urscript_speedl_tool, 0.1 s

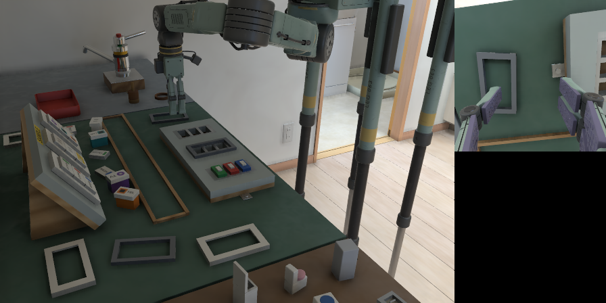R -155 473 1193, 0 100 -1, 31 -1 -95, 75. Base. Camera 540, 0 47 88, 100 0 0

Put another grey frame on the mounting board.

speedl(in_tool([-0.028, -0.151, 0.020, 0.02, -0.01, 0.04]), a=5)
rq_move(96)
set_base([0.000, 0.000, 0.00])
